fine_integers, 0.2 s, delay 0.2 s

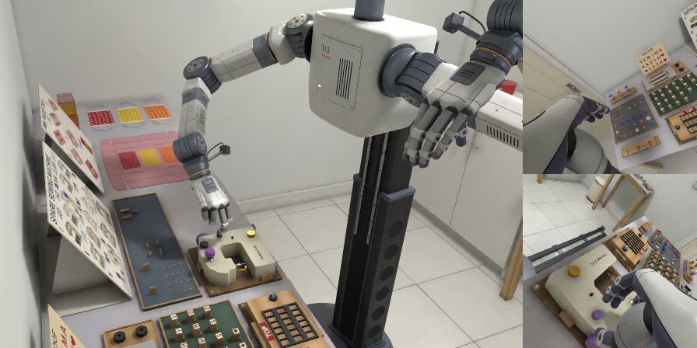R 428 -75 90, -1 1 -100, -11 99 1, 36, tips 15 22 124, 24 72 125, 6 72 125, -10 40 66, -22 39 60. L 320 473 535, 0 0 -100, -100 0 0, 96, tips 15 12 123, 21 -106 124, 4 -106 125, -13 -107 122, -28 -104 102. Base. Camera 939 921 859, -48 -74 -48, -85 53 4
42763,-7545,8957,1692,-31310,-94,3570,1488,2153,12419,2393,7216,12521,613,7231,12503,-1010,4017,6577,-2169,3861,5974,32011,47315,53470,-22227,22200,-2,9600,1502,1200,12308,2112,-10566,12423,399,-10620,12530,-1256,-10690,12154,-2816,-10437,10222,0,0,0

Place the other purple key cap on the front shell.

46742,-15113,11346,1694,-31331,-95,3756,1499,2053,12415,2390,7279,12518,610,7323,12501,-1013,4021,6595,-2142,3863,5975,31995,47285,53480,-22229,22197,-3,9600,1502,1200,12308,2112,-10566,12423,399,-10620,12530,-1256,-10690,12154,-2816,-10437,10222,3,11,-2
